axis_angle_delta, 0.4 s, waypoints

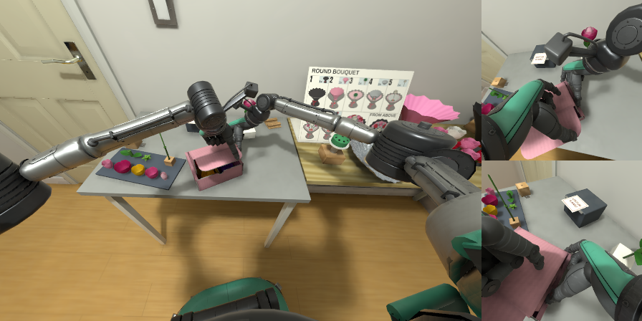R 584 -94 62, -37 33 -87, 89 38 -24, 67, tips 15 -9 124, 15 103 125, 7 43 74, -10 40 66, -21 39 60. L 510 -80 140, -8 -33 -94, -96 -23 17, 60, tips 15 5 124, 15 -96 125, 6 -43 74, -10 -40 66, -21 -39 59. Base. Camera 146 -19 490, 64 -18 -75, -23 -97 3

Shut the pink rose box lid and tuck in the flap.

right position: 0.0 -0.1 -1.0; rotation: -0.06 -0.99 0.14 0.5; gripper: 5.2; thumb: -1.0 1.7 0.2; index: 0.0 -0.5 0.2; middle: 0.0 0.0 0.0; ring: 0.0 0.0 0.0; little: 0.0 0.0 0.0
left position: 0.7 0.2 -1.8; rotation: 0.24 -0.97 0.00 12.1; gripper: 5.7; thumb: 0.0 -0.2 0.1; index: 0.0 0.0 0.0; middle: 0.0 0.0 0.0; little: -0.1 0.0 0.0
base: 0.1 0.0 0.0
